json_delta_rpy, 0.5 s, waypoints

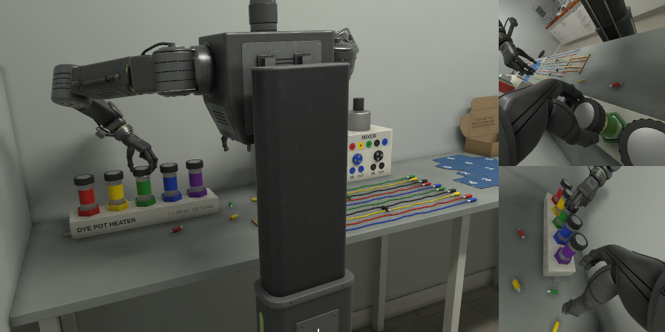R 408 -71 223, 0 0 -100, 65 76 0, 66, tips 12 0 105, 20 79 105, 6 79 105, -9 34 56, -18 33 50. L 493 235 178, 0 0 -100, 58 82 0, 53, tips 11 -7 105, 20 -72 105, 5 -72 105, -9 -36 47, -18 -35 43. Base. Camera -825 452 528, 88 -40 -27, -43 -90 -4

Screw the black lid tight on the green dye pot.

{"right": {"position": {"x": 0.3, "y": 0.0, "z": -0.3}, "thumb": {"thumb_x": -0.7, "thumb_y": -0.2, "thumb_z": -0.1}, "index": {"index_x": -0.1, "index_y": -0.2, "index_z": 0.0}, "middle": {"middle_x": 0.0, "middle_y": -0.2, "middle_z": 0.0}, "ring": {"ring_x": -0.1, "ring_y": 0.0, "ring_z": -0.7}, "little": {"little_x": -0.5, "little_y": 0.1, "little_z": -0.8}}, "left": {"position": {"x": 0.1, "y": 1.0, "z": -1.1}, "rotation": {"roll": 0.4, "pitch": 0.1, "yaw": 46.7}, "grip": 0.76, "thumb": {"thumb_x": 0.7, "thumb_y": 5.0, "thumb_z": -0.1}, "index": {"index_x": 0.2, "index_y": -4.6, "index_z": 0.0}, "middle": {"middle_x": 0.0, "middle_y": -4.6, "middle_z": 0.0}, "ring": {"ring_x": -0.2, "ring_y": -0.2, "ring_z": -0.4}, "little": {"little_x": 0.3, "little_y": 0.0, "little_z": 0.2}}}
